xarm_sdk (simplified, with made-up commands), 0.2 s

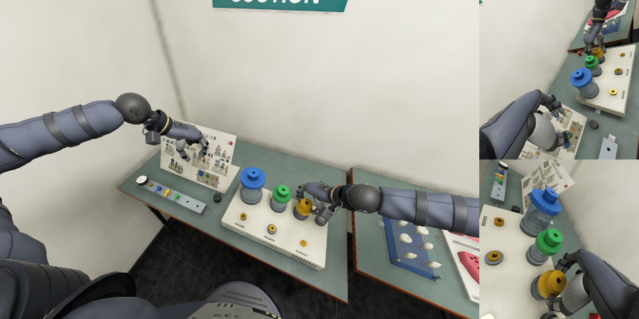R 462 -180 916, 0 0 -100, 80 60 0, 52, tips 15 13 124, 24 80 125, 6 80 125, -10 40 66, -21 39 59. L 480 240 1080, 0 0 -100, -64 77 0, 34, tips 15 -22 125, 24 -71 125, 7 -71 126, -10 -41 65, -21 -39 60. Base. Camera 129 15 1471, 67 13 -73, 19 -98 0
right.set_servo_cartesian([462.4, -180.4, 915.9, -179.8, -0.1, 127.1])
right.set_gripper_position(460)
right.move_thumb(14.9, 12.8, 124.0)
right.move_index(23.9, 79.6, 125.4)
right.move_middle(5.9, 79.9, 124.9)
right.move_ring(-9.9, 40.3, 65.8)
right.move_little(-21.5, 39.4, 59.4)
left.set_servo_cartesian([480.1, 239.6, 1080.4, 179.8, -0.1, -140.3])
left.set_gripper_position(298)
left.move_thumb(15.3, -22.4, 124.7)
left.move_index(24.2, -70.9, 125.3)
left.move_middle(6.5, -71.2, 125.6)
left.move_ring(-9.9, -40.8, 65.5)
left.move_little(-21.1, -38.5, 59.7)
base.move(0.0, 0.0, 0.0)

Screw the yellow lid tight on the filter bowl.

right.set_servo_cartesian([461.7, -180.6, 915.0, -179.8, -0.1, 127.1])
right.set_gripper_position(447)
right.move_thumb(14.9, 14.9, 124.0)
right.move_index(23.9, 78.2, 125.4)
right.move_middle(5.9, 78.4, 124.8)
right.move_ring(-10.0, 40.3, 65.2)
right.move_little(-20.7, 38.9, 59.5)
left.set_servo_cartesian([479.8, 239.8, 1080.3, 179.8, -0.1, -140.3])
left.set_gripper_position(297)
left.move_thumb(15.4, -22.4, 124.7)
left.move_index(24.2, -71.0, 125.3)
left.move_middle(6.5, -71.2, 125.5)
left.move_ring(-9.9, -40.4, 64.8)
left.move_little(-20.8, -38.6, 59.7)
